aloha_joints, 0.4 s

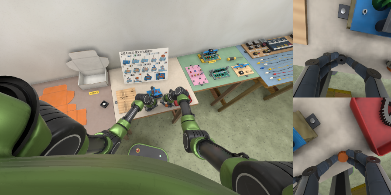R joints -12 15 60 41 -72 88, 528 -61 17, 0 -2 -100, 2 -100 2, 19, tips 0 -18 145, 12 18 146, -12 19 147. L joints -16 -1 80 32 -53 124, 465 63 17, -1 2 -100, 52 -86 -2, 16, tips 0 17 145, 12 -16 147, -12 -16 146. Torso joints 826. Base. Head 13 63. Camera 95 14 962, 44 10 -89, 22 -98 0
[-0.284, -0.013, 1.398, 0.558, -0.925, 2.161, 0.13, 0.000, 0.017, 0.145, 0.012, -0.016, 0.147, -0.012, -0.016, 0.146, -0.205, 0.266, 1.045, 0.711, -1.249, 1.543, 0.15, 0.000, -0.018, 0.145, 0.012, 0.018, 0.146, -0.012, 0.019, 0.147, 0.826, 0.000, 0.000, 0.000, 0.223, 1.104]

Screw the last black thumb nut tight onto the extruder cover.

[-0.285, -0.029, 1.477, 0.534, -0.979, 2.203, 0.01, 0.000, 0.012, 0.143, 0.012, -0.011, 0.145, -0.012, -0.009, 0.145, -0.205, 0.242, 1.141, 0.698, -1.305, 1.591, 0.04, 0.000, -0.013, 0.143, 0.012, 0.013, 0.145, -0.012, 0.013, 0.145, 0.826, 0.000, 0.000, 0.000, 0.223, 1.104]
